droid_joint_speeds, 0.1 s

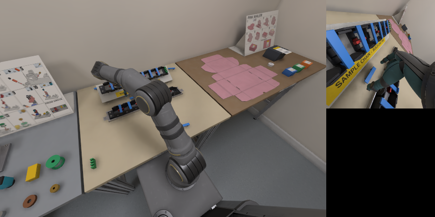R joints -11 34 13 70 -41 92 116, 530 56 898, 0 0 -100, 2 -100 0, 47, tips 12 -1 105, 13 80 105, 6 37 62. Torso joints 409. Base. Head -27 52. Camera 7 124 1375, 55 -29 -78, -46 -89 0

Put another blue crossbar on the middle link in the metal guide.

[-0.02, 0.03, -0.03, 0.18, -0.03, -0.19, 0.15, 0.42, 0.001, 0.014, -0.002, 0.000, -0.010, 0.000, 0.000, 0.000, 0.000, 0.000, 0.000, 0.000, 0.00, 0.00, 0.00]
